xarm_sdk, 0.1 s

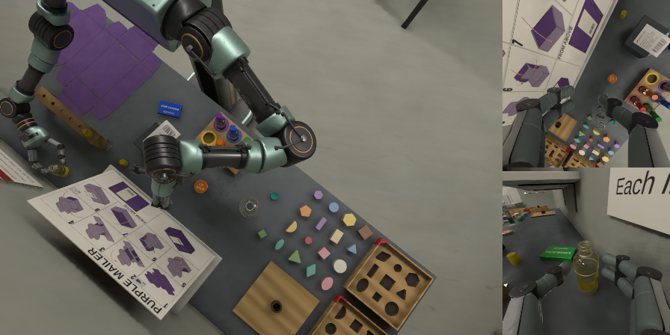R 614 -85 66, 33 90 -27, 94 -34 -1, 44, tips 0 -31 145, 12 31 146, -12 31 146. L 413 365 379, 25 0 -97, -89 -39 -23, 34, tips 0 26 145, 12 -25 146, -12 -25 146. Base. Camera 355 590 1303, -13 -10 -99, -62 78 0
right.set_servo_cartesian([614.1, -85.4, 65.6, -178.6, -74.2, 68.6])
right.set_gripper_position(299)
right.move_thumb(0.0, -30.8, 144.9)
right.move_index(11.5, 30.6, 145.9)
right.move_middle(-11.5, 30.7, 146.4)
left.set_servo_cartesian([413.4, 365.3, 379.0, -166.6, -5.7, -67.6])
left.set_gripper_position(229)
left.move_thumb(0.0, 26.2, 145.4)
left.move_index(11.5, -24.9, 146.2)
left.move_middle(-11.5, -24.8, 146.5)
base.move(0.0, 0.0, 0.0)

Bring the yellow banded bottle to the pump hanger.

right.set_servo_cartesian([617.4, -77.0, 55.0, -178.8, -74.0, 68.7])
right.set_gripper_position(247)
right.move_thumb(0.0, -27.7, 145.2)
right.move_index(11.5, 26.6, 145.9)
right.move_middle(-11.5, 25.7, 146.4)
left.set_servo_cartesian([413.2, 365.2, 379.2, -166.6, -5.7, -67.6])
left.move_thumb(0.0, 26.6, 145.0)
left.move_index(11.5, -25.3, 146.3)
left.move_middle(-11.5, -24.6, 146.5)
